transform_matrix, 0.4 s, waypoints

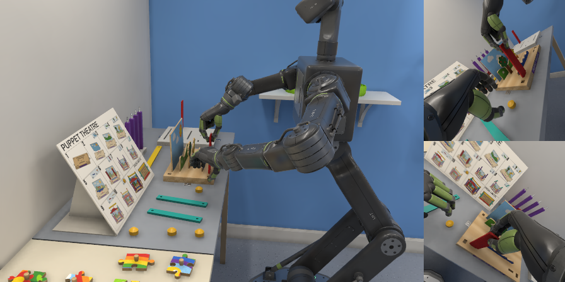R 405 -3 963, 2 1 -100, 100 8 2, 0, tips 15 38 124, 23 54 125, 6 53 125, -10 43 56, -22 42 51. L 400 151 896, 31 -39 -87, -54 68 -49, 45, tips 15 -17 124, 21 -76 125, 4 -77 125, -12 -78 122, -27 -79 109. Base. Camera 263 1333 1413, 10 -94 -32, -99 -11 2
right matrix: -0.080 0.997 0.018 0.405 0.997 0.079 0.015 -0.003 0.013 0.019 -1.000 0.963; gripper: 0.000; thumb: 0.015 0.038 0.124; index: 0.023 0.054 0.125; middle: 0.006 0.053 0.125; ring: -0.010 0.043 0.056; little: -0.022 0.042 0.051
left matrix: -0.784 -0.540 0.307 0.400 -0.621 0.683 -0.385 0.151 -0.002 -0.493 -0.870 0.896; gripper: 0.045; thumb: 0.015 -0.017 0.124; index: 0.021 -0.076 0.125; middle: 0.004 -0.077 0.125; ring: -0.012 -0.078 0.122; little: -0.027 -0.079 0.109
base: 0.000 0.000 0.000

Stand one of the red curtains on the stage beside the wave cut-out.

right matrix: -0.080 0.997 0.014 0.406 0.997 0.080 0.014 -0.004 0.013 0.015 -1.000 0.963; thumb: 0.015 0.053 0.119; index: 0.022 0.048 0.123; middle: 0.006 0.044 0.121; ring: -0.011 0.042 0.056
left matrix: -0.784 -0.540 0.307 0.400 -0.621 0.683 -0.384 0.151 -0.002 -0.492 -0.871 0.896; thumb: 0.015 -0.016 0.124
